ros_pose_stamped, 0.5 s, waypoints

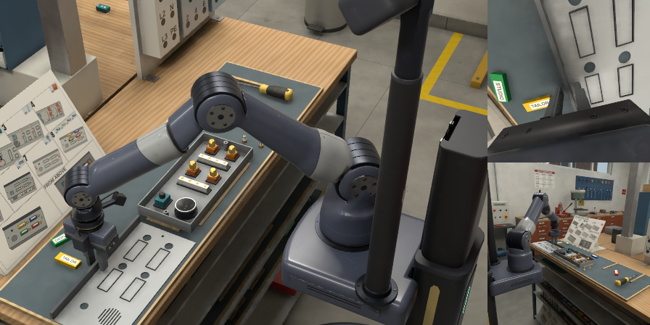R 524 352 33, -1 0 -100, -100 -1 1, 24. Base. Camera -330 1218 1293, 37 -67 -64, -88 -47 -2
pose: {position: {x: 0.5243, y: 0.3520, z: 0.0328}, orientation: {x: 0.709, y: -0.705, z: -0.002, w: 0.002}}
gripper: {position: 0.0239}
base: {forward: 0.0000, left: 0.0000, turn_left: 0.000}

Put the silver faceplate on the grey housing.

pose: {position: {x: 0.5240, y: 0.3515, z: 0.0306}, orientation: {x: 0.709, y: -0.705, z: -0.002, w: 0.002}}
